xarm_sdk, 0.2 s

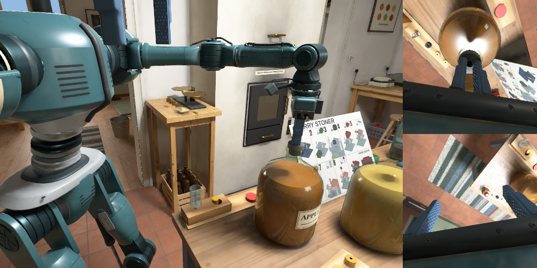R 363 -199 551, 0 0 -100, 0 100 0, 110. L 613 148 301, 0 0 -100, 7 100 0, 13. Base. Camera 501 -472 543, -22 90 -37, 97 24 1
right.set_servo_cartesian([363.0, -199.2, 550.9, 180.0, 0.2, 180.0])
right.set_gripper_position(850)
left.set_servo_cartesian([613.2, 147.8, 301.0, 180.0, 0.2, 176.3])
left.set_gripper_position(98)
base.move(0.0, 0.0, 0.0)

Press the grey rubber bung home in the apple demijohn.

right.set_servo_cartesian([366.3, -198.9, 549.9, 180.0, 0.0, 180.0])
left.set_servo_cartesian([613.7, 148.0, 296.5, 179.8, -0.2, 176.3])
base.move(0.1, 0.0, 0.0)
